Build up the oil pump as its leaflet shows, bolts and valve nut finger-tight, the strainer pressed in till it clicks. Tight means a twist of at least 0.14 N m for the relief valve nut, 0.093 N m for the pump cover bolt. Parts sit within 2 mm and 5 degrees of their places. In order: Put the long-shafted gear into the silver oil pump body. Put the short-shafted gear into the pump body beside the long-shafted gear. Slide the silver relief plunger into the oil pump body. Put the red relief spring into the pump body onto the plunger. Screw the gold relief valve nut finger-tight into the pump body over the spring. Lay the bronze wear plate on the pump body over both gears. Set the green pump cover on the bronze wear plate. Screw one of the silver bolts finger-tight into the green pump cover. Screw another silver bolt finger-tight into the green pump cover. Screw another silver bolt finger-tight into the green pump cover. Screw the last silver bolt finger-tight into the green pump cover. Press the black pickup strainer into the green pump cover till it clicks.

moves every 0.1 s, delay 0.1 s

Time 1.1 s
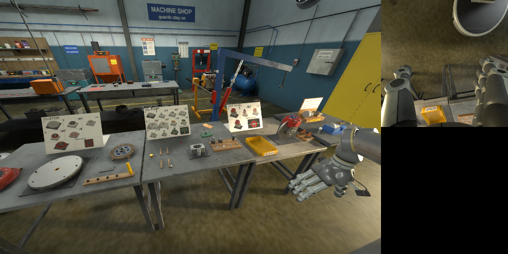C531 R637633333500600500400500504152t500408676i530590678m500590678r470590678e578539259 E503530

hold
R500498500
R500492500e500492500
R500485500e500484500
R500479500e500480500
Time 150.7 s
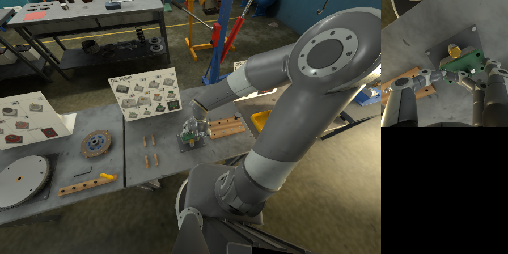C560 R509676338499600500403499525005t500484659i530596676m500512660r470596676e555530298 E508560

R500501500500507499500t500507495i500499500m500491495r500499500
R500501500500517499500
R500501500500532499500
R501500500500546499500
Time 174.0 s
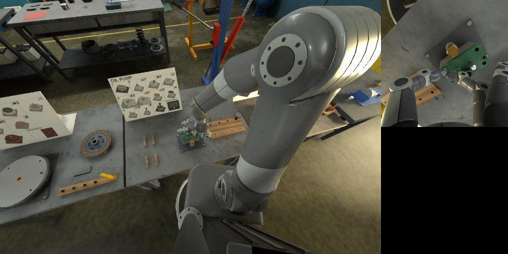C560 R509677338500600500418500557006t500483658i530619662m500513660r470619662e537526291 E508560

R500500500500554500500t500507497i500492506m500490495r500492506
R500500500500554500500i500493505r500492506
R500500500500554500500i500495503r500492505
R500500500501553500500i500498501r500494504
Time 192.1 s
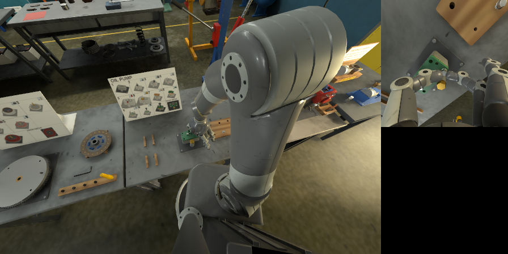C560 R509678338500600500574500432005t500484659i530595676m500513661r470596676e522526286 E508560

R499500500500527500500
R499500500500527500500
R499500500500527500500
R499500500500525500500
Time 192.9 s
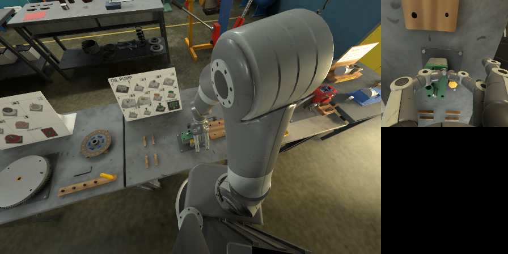C560 R509678338500600500527500404006t500484659i530595676m500513662r470595676e519526284 E508560

Rt500508495m500486492
Rt500500499m500499500
Rt500498500m500501500
Rt500497500m500503500
Rt500495500m500504500
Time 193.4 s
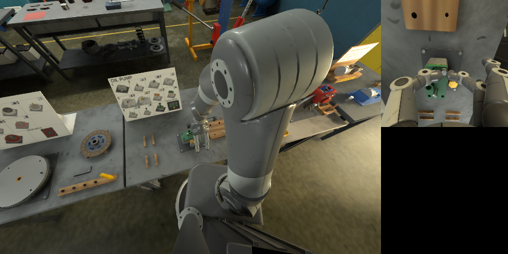C560 R509678338500600500527500404008t500483659i530595676m500514662r470595676e519526284 E508560

Ri500509496m500506500r500508496
Rt500498499i500517491m500504499r500517491
Ri500523486m500501499r500523486
Rt500501499i500518487m500499499
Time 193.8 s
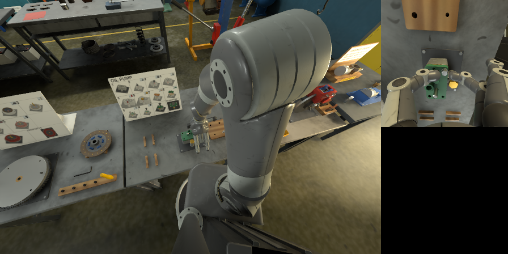C560 R509678338500600500527500404016t500479658i530610669m500519661r470610669e519526285 E508560

Ri500513489r500513490
Ri500508493r500508493
Ri500506495r500506495
hold
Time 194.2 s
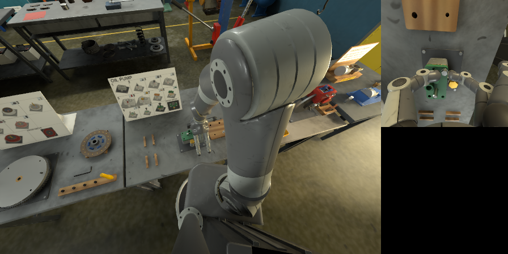C560 R509678338500600500527500404015t500480658i530623658m500518661r470623659e519526285 E508560

R500495500500497500500
R501487500500492500500
R502481500500486500500
R504479501500478500500
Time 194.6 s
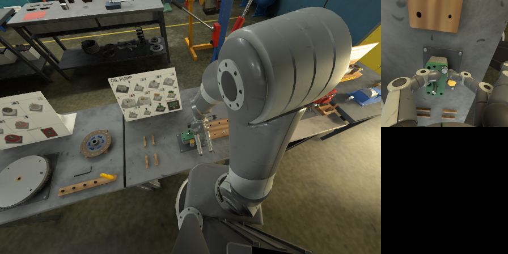C560 R510673338500600500539500408015t500480658i530625657m500518661r470624657e523524281 E508560

R508479502500472500500
R514479504500468500500
R520483506500466500500
R524490508500465499500
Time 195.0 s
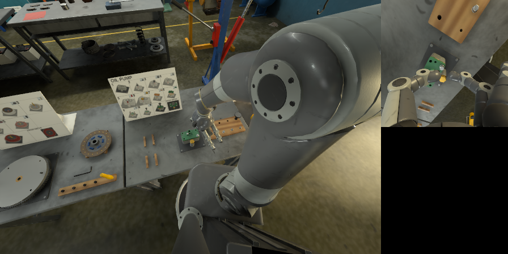C560 R517664340499600501581501442015t500480658i530625657m500518661r470624657e531522275 E508560

R526497508500465499500
R528502508499465500500
R528506508499465500500
R527509508500465499500
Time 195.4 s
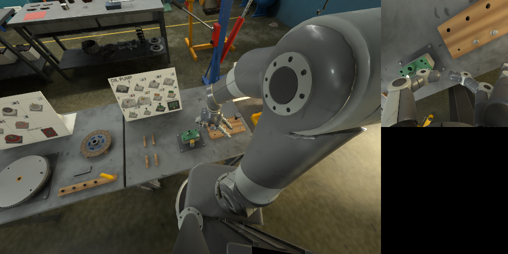C560 R528664343499600500599501486015t500480658i530625657m500518661r470624657e533522277 E508560

R526510507501465499500
R526511507500464500500
R526512507500464500500
R525514508501465500500
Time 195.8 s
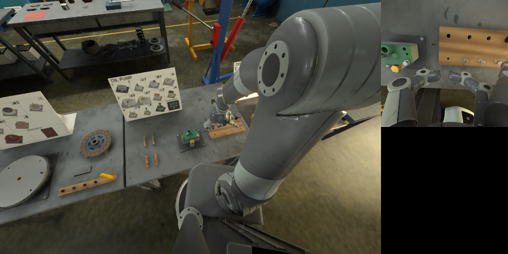C560 R539670346500600500591501541015t500480658i530625657m500518661r470624657e535524284 E508560

R523515507501465500500
R523516507500465499500
R522517506500467499500
R519516505500469500500
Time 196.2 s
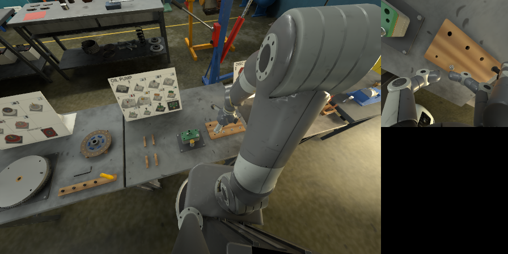C560 R550677349500600499558500582015t500480658i530625657m500518661r470624657e538527294 E508560

R515515504501473500500
R511515503501477500500
R506511501500484500500
R503504501500493500500
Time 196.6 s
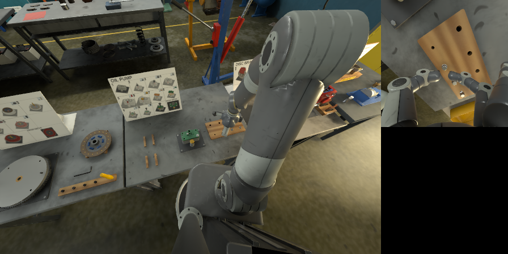C560 R554683351500600500526500597015t500480658i530625657m500518661r470624657e543530300 E508560

hold
R500500499
hold
R500503500
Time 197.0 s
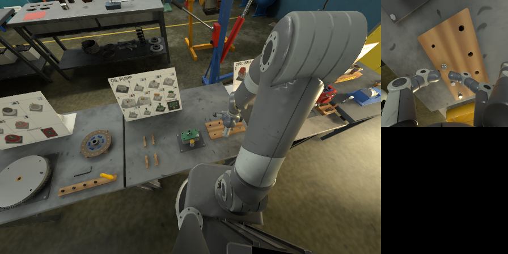C560 R555683351500600500524500597015t500480658i530625657m500518661r470624657e543530301 E508560

R500509500
R499512500
R499510500
R500508499
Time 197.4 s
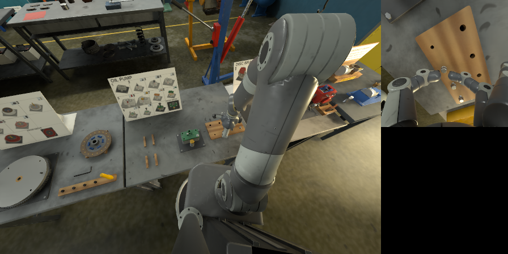C560 R555688351500600500525500597015t500480658i530625657m500518661r470624657e543532304 E508560

R501507500
R500505500
R500502500
hold
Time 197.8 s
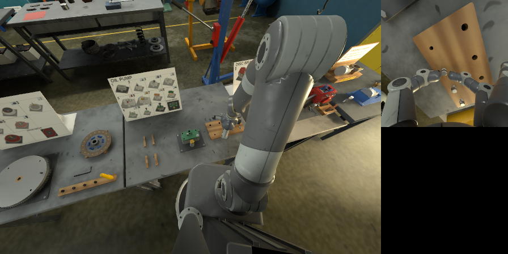C560 R555690351500600500525500597015t500480658i530625657m500518661r470624657e544533306 E508560

hold
R500500500t500505500m500494499
hold
hold
Rt500504500m500495500
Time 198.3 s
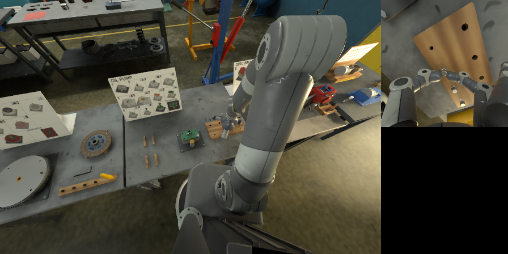C560 R555690351500600500525500597006t500484658i530625657m500513660r470624657e544533306 E508560

Rt500499500m500499500
Rt500500499i500498502m500496498r500499501
Rt500502498i500493506m500494496r500495504
Rt500504497m500493496r500491507
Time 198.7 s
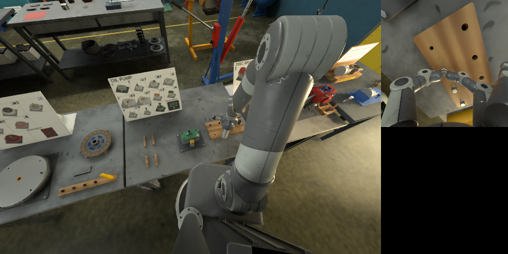C560 R555690351500600500525500597006t500483658i530623659m500512660r470623658e544533306 E508560

Ri500492506r500492507
Rt500505497i500492506m500492496r500492506
Ri500492506r500492506
Ri500492505r500492506
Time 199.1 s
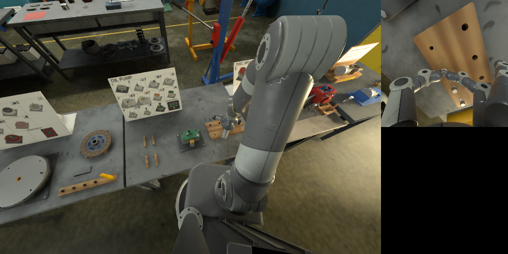C560 R555690351500600500525500597006t500483658i530613666m500512660r470613667e544533306 E508560

Ri500492505r500492505
R500497500i500492505r500494504
R500491500i500492505r500498501
R499487500500498500500i500492505r500497502
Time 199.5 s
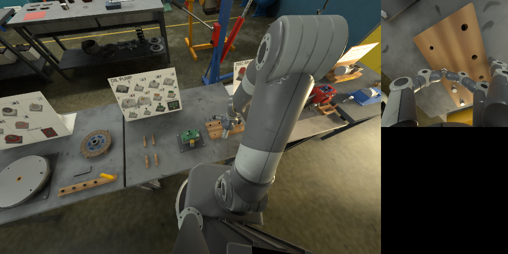C560 R555688351500600500525500597006t500483658i530604672m500512660r470606672e543532305 E508560

R498485499500494500500
R494483500500488500500
R486480499500481500500
R477479498500474500500i500500499r500501499
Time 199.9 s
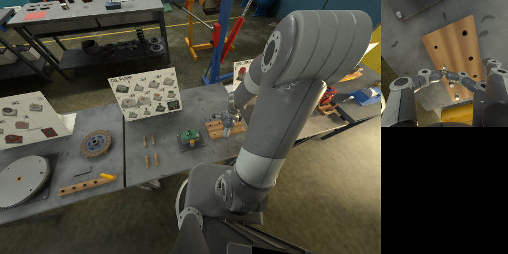C560 R551680351500600500506500600006t500483658i530598675m500512660r470603673e543528297 E508560

R469479498500469500500
R464482498499467500500
R461485498499466500500i500497501r500498501
R459487498500465500500
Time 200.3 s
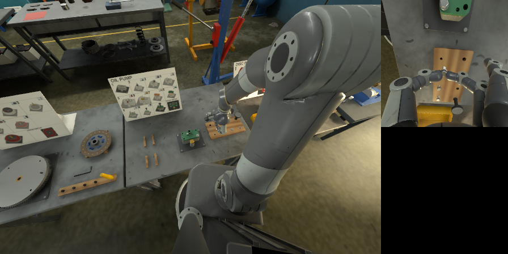C560 R536672350500600500457500590006t500483658i530598675m500512660r470604672e540525289 E508560

R459488497500465500500r500496502
R459490497500466500500
R460493498499468501500
R464496498499470501500r500497501
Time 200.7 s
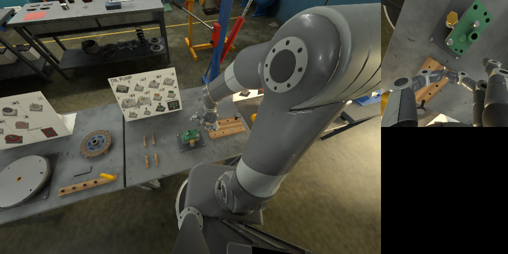C560 R518668348500600500417500556006t500483658i530595676m500512660r470600674e537524286 E508560

R469499498500475500500
R476502498500481500500
R485506499500487501500r500497501
R493507500500493501500
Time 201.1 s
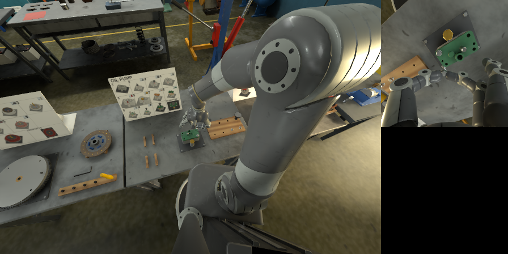C560 R507668348500600500404500527006t500483658i530595676m500512660r470597675e535525289 E508560

hold
hold
hold
R500503500
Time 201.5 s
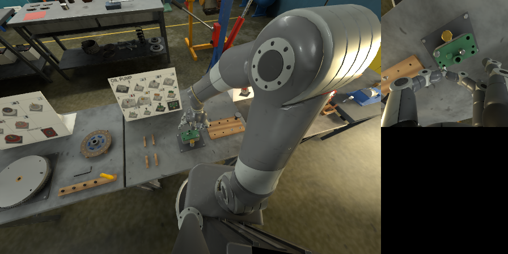C560 R506669348500600500403500525006t500483658i530595676m500512660r470595676e534525289 E508560

R500507500
R501507500500499500500
R501505500
R500504499
